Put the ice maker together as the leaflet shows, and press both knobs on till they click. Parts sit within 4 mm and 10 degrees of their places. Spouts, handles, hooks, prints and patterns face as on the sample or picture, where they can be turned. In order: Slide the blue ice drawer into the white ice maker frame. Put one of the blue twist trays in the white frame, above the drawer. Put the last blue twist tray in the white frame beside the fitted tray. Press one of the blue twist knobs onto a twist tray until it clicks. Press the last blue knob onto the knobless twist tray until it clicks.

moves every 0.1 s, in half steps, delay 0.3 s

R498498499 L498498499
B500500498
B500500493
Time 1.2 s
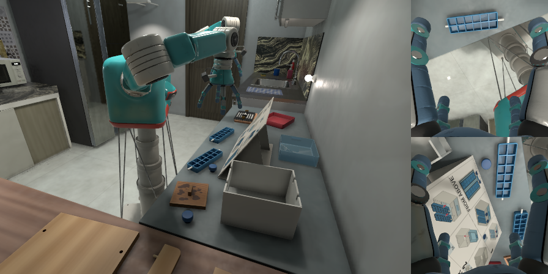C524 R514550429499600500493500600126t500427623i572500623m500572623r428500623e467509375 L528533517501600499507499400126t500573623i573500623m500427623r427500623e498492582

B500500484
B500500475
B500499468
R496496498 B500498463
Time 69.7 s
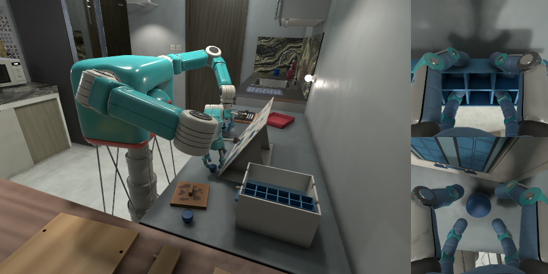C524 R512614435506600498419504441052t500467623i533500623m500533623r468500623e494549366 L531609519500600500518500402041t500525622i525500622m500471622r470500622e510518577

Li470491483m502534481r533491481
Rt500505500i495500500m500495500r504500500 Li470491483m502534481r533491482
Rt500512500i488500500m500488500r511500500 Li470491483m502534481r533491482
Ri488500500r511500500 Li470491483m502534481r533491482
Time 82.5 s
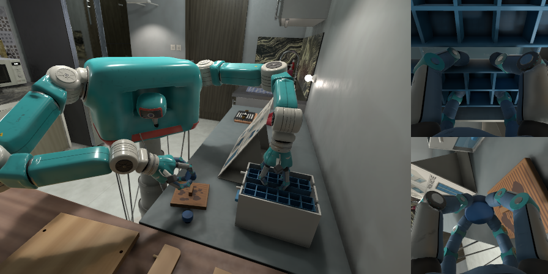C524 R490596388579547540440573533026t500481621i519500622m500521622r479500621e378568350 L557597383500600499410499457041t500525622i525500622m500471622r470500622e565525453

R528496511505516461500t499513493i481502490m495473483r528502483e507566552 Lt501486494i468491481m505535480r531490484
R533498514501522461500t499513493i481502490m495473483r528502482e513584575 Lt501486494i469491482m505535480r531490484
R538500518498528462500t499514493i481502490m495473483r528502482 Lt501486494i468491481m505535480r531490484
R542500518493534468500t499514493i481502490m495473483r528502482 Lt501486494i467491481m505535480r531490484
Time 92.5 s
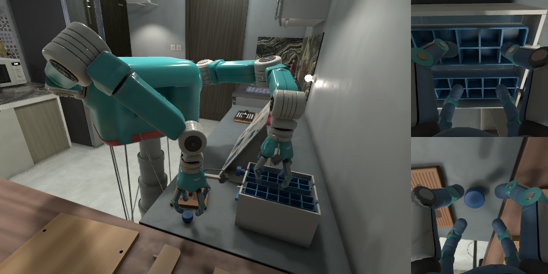C524 R492606365501600500418500443052t500468623i532500623m500533623r467500623e435506363 L550583371500600500409499459067t500540623i541500623m500460623r460500623e556520443

R496532503
R499526502
R499514502
hold
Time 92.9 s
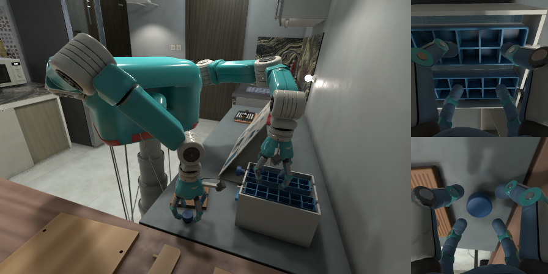C524 R491615367500600501418500443052t500468623i532500623m500533623r467500623e437511363 L550583371500600500409499459067t500540623i541500623m500460623r460500623e556520443

hold
Rt500504500i496500500m500496500r504500500
Rt500512500i488500500m500488500r512500500
Ri488500500r512500500
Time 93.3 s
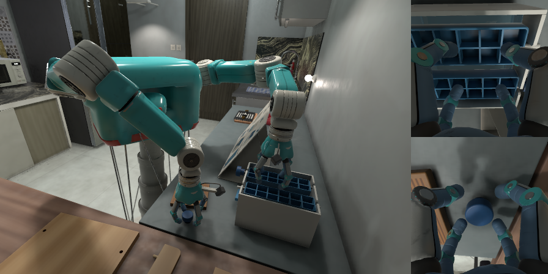C524 R491618367500600501418500443052t500468623i532500623m500533623r467500623e438514363 L550583371500600500409499459067t500540623i541500623m500460623r460500623e556520443

Rt500512500i488500500m500488500r512500500
R499498502t500501499i497500498m500497498r504500498
Rt500508495i487500492m500485492r515500492
Rt500515490i476500485m500474484r526500484
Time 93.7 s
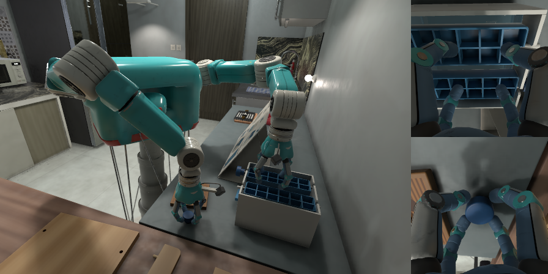C524 R491618367500600501418500443033t500478623i523500623m500524623r476500624e438514363 L550583371500600500409499459067t500540623i541500623m500460623r460500623e556520443

Rt500516491m500474485r526500484
R499494502i478500488m500475486r526500485
R499482502
R499470502
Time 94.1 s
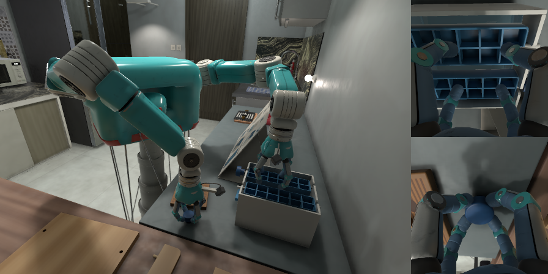C524 R491618367500600501418500443027t500481621i519500621m500522622r478500622e438514363 L550583371500600500409499459067t500540623i541500623m500460623r460500623e556520443

R499464502
R499462502
R499466502
R497474501
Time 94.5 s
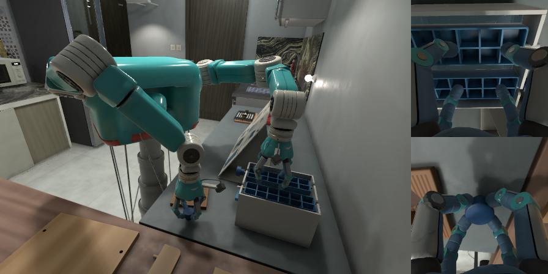C524 R491614367500600501418500443027t500481621i519500621m500522622r478500622e437512363 L550583371500600500409499459067t500540623i541500623m500460623r460500623e556520443

hold
R499494502
hold
hold
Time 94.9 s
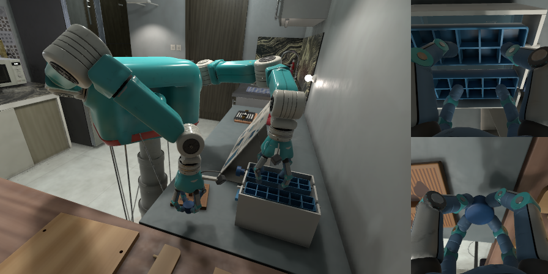C524 R491608367500600501418500443027t500481621i519500621m500522622r478500622e436507362 L550583371500600500409499459067t500540623i541500623m500460623r460500623e556520443

R502496501503500493500
R504494500509498485500
R506494501516496476500
R508496502522496468500
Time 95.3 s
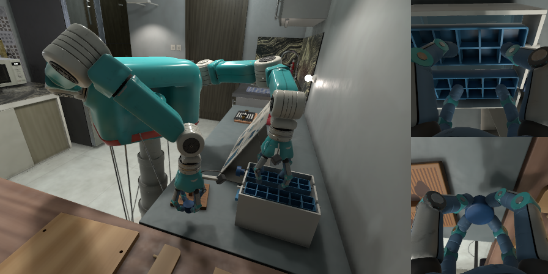C524 R491608367501600501418501443027t500481621i519500621m500522622r478500622e435507362 L550583371500600500409499459067t500540623i541500623m500460623r460500623e556520443

R513494501526494459500e431534450
R514494504527494451500e423550448
R516492508521498441500t500515492i477500487m499473484r527500483
R515490509513504435500m499473484
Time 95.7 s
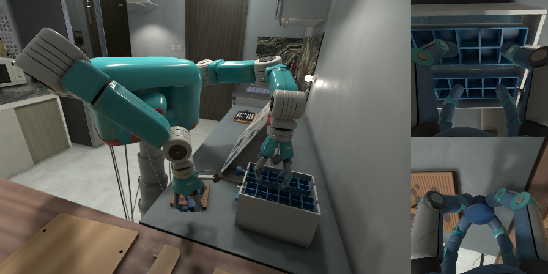C524 R493608368521597515422526443027t500481621i519500621m500522622r478500622e427510356 L550583371500600500409499459067t500540623i541500623m500460623r460500623e556520443

R515488516502506444500t500517490i474501484m499470481r531501480 L499496502
R514486522495506454500t500516491i476501486m499471483r529501482e527456517
R514484527492508456500t500513493i479501489m499475486r526501485e558446532
R518480528483512457500m499475486r526501485e567466536
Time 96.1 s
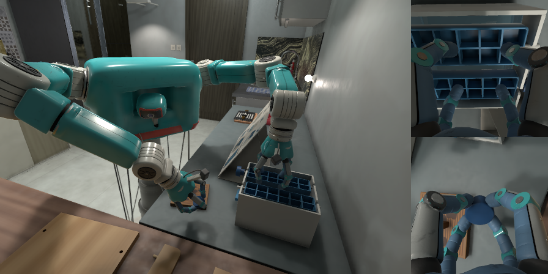C524 R498606370560576527442564449027t500481621i519500621m500522622r479500622e411520346 L550583371500600500409500459067t500540623i541500623m500460623r460500623e556520443

R521476530470518455500i479501489m499475486r526501485e562494532
R525478532466526455500i479501489m499475486r526501485e551528519
R528482529466530460500t500515492i477501487m499473484r527501483e543556512
R532484522472530465500i477501487m499473484
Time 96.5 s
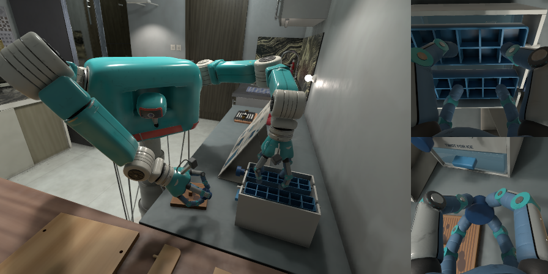C524 R502602375583554515462574445027t500481621i519500621m500522622r479500622e420511351 L550583371500600500409499459067t500540623i540500623m500460623r460500623e556520443

R533488515480530468500t500513493i479501489m498475486r526501485
R530492512486528473500i479501489m498475486r526501485
R523494507491524478500i479501489m498475486r526501485
R518496504492518483500i479501489m498475486r526501485
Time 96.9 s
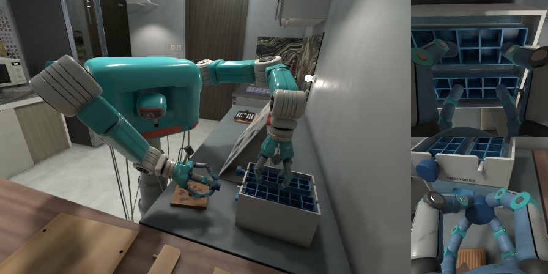C524 R509598380595528486470570436027t500482621i519500621m500522622r479500622e431521355 L550583371500600500409499459067t500540623i540500623m500460623r460500623e556520443

R514498504494512488500i479501489m498475486r526501485
R507496503499506493500i479501489m498475486r526501485
R502496501i479501489m498474486r526501485
Ri479501489m498474486r526501485
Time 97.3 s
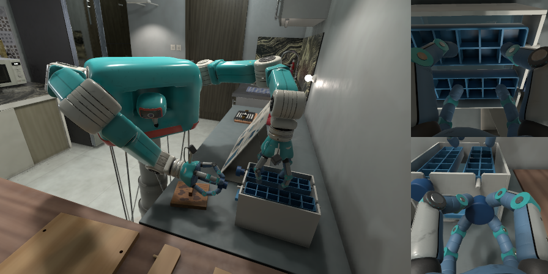C524 R514598381594513469469570436027t500481621i519500621m500522622r479500622e438532360 L550583371500600500409500459067t500540623i540500623m500460623r460500623e556520443

Ri479501489m498474486r526501485
Ri479501489m498474486r526501485
Ri479501489m498474486r526501485 L504510502
Ri479501489m498474485r526501485 L513530500501498498500
Ri479501489m498474485r526501485 L517542501
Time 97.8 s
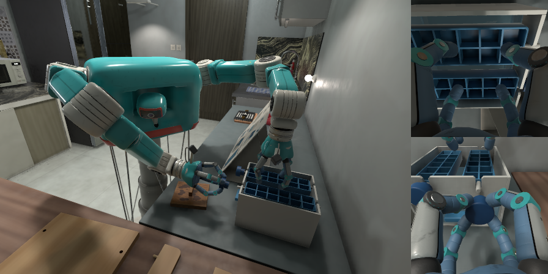C524 R515597381594511467470571436027t500481621i519500621m500522622r479500622e439535361 L550583371500600500409499459067t500540623i540500623m500460623r460500623e556520443

Ri479501489m498474485r526501485 L511542501
R505496503i479501489m498474485r526501485 L504536502
R515496501i479501489m498474485r526501485 L501532503
R515498501i479501489m498474485r526501485 L501522503
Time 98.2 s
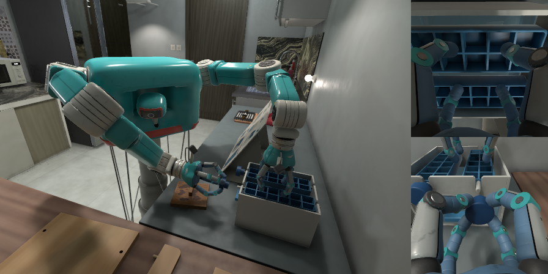C524 R515597381594511467470571436027t500481621i519500621m500522622r479500622e439534361 L553590371500600500409500458067t500540623i540500623m500460623r460500623e556524442

Ri479501489m498474485r526501485
Ri479501489m498474485r526501485 L499498502
Ri480501489m498474485r526501485 Lt500495500i495500500m500505500r505500500
Ri480501489m498474485r526501485 Lt500488500i488500500m500512500r512500500
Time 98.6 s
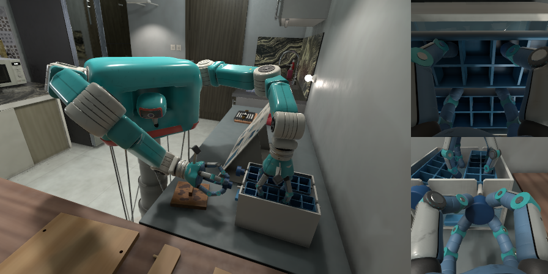C524 R517598381594511467470571436027t500481621i519500621m500522622r479500622e439535361 L554597371500600500409500458067t500540623i540500623m500460623r460500623e556528442

Ri480501489m498474485r526501485 Lm500512500r512500500
Ri480501489m498474485r526501485 Lt500490500i489500500m500511500r511500500
Ri480501489m497474485r526501485 Lt500491497i485500495m500514495r514500495
Ri480501489m497474485r526501485 Lt500480491i471500486m500526486r527500486
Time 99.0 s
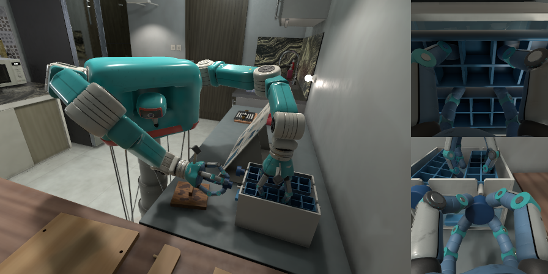C524 R517598381594511467470571436027t500481621i519500621m500522622r479500622e440535362 L554597371500600500409500458053t500533623i534500623m500466623r467500623e556528442

Ri480501489m497474485r526501485 L499498502t500473485i462500477m500534478r534500478
Ri480501489m497474485r526501485 L499502502m500531482r532500481
Ri480501489m497474485r526501485 L499504502i464500479m500531482
Ri480502489m497474485r526501484 L499502502
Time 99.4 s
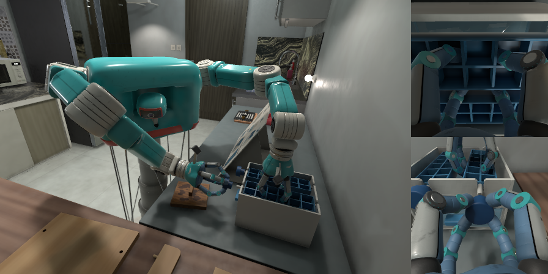C524 R517598381594511467470571436027t500481621i519500621m500522622r479500622e440535362 L553597371500600500409500458042t500530623i530500623m500474622r474500622e556528442

Ri480502489m497474485r526501484 Lt500475488
Ri480502489m497474485r526501484
Ri480502489m497474485r526501484
Ri480502489m497474485r526501484
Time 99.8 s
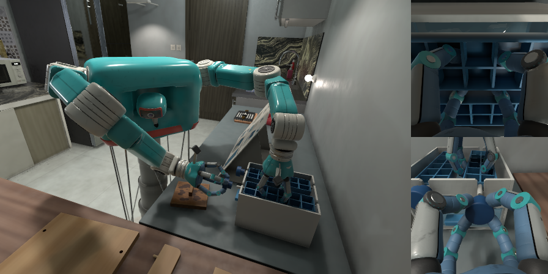C524 R517597381594511467470571436027t500481621i519500621m500522622r479500622e440535362 L553597371500600500409500458041t500529622i530500622m500474621r474500622e556528442

Ri480502489m497474485r526502484
R504496500i480502489m497474485r526502484
R514496498498502499500i480502490m497474485r526502485
R520496494i480502490m497474485r526502485
